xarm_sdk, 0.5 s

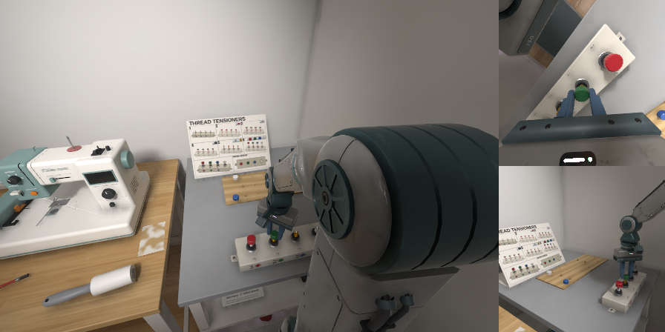R 361 -47 98, 0 0 -100, 71 71 0, 27. Base. Camera 9 128 632, 79 -20 -57, -25 -97 0
arm.set_servo_cartesian([361.4, -47.1, 97.7, -179.9, 0.3, 135.0])
arm.set_gripper_position(209)
base.move(0.0, 0.0, 0.0)

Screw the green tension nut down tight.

arm.set_servo_cartesian([360.1, -46.2, 97.5, -180.0, 0.2, 71.3])
arm.set_gripper_position(0)
base.move(0.1, 0.0, 0.0)
